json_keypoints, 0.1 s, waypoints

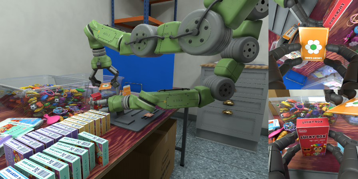R 622 102 49, 98 10 -19, 10 -100 0, 60, tips 18 -38 147, 18 38 147, -18 38 147, -18 -37 147. L 638 20 128, 1 -26 -97, 83 55 -14, 49, tips 18 32 132, 18 -32 132, -18 -32 132, -18 32 132. Base. Camera 98 622 269, 52 -83 -20, -85 -53 1
{"right": {"points": [505.0, 90.7, 72.4, 618.2, 142.1, 49.4, 626.1, 62.7, 49.0], "thumb": [18.2, -37.6, 146.6], "index": [18.4, 38.3, 146.9], "middle": [-18.4, 38.4, 146.9], "ring": [-18.4, -37.5, 146.8]}, "left": {"points": [637.1, 51.4, 244.2, 666.3, 39.2, 123.5, 609.6, 1.7, 133.1], "thumb": [18.5, 32.3, 132.2], "index": [18.4, -32.4, 132.2], "middle": [-18.4, -32.1, 132.3], "ring": [-18.4, 32.0, 131.9]}, "base": [0.0, 0.0, 0.000]}

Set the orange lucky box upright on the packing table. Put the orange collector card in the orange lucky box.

{"right": {"points": [505.1, 89.7, 72.3, 618.0, 140.7, 49.4, 626.2, 64.3, 49.0], "thumb": [18.2, -35.6, 146.4], "index": [18.4, 36.0, 146.8], "middle": [-18.4, 36.1, 146.7], "ring": [-18.4, -35.7, 146.7]}, "left": {"points": [636.2, 52.0, 240.0, 660.8, 34.4, 120.8, 616.6, 4.8, 128.1], "thumb": [18.5, 29.3, 131.5], "index": [18.4, -26.9, 130.9], "middle": [-18.4, -27.0, 131.0], "ring": [-18.4, 26.8, 130.6]}, "base": [-0.2, 0.1, 0.000]}
